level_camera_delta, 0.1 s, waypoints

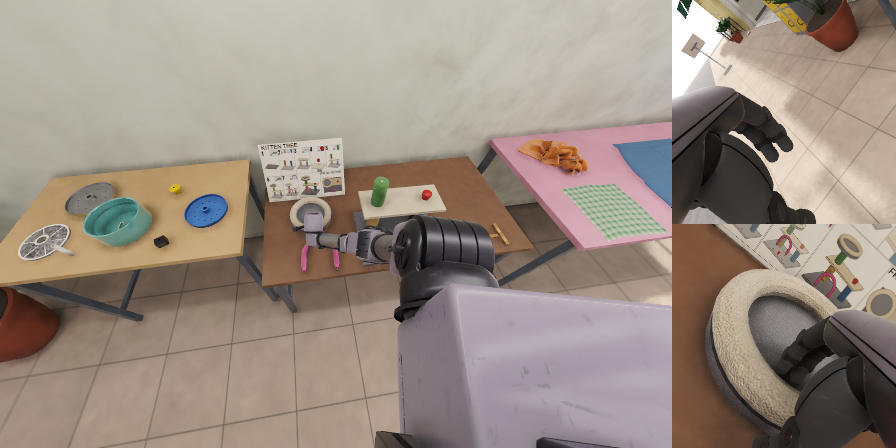R -119 927 605, 0 100 0, -15 0 99, 58, tips 15 11 124, 24 83 125, 5 84 125, -11 40 66, -27 38 59. L -348 723 -426, -17 97 -18, 98 15 -14, 54, tips 16 -12 124, 24 -81 126, 5 -81 125, -11 -40 66, -27 -37 59. Base. Head -84 56. Camera 1642, 0 83 56, 100 0 0

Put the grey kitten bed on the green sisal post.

R500499500499502500491t500505500i500495500m500495500r500500500l500500500 L500499500500500500500t500501500i500499500m500500500r500500500l500500500 B500501500 E501500
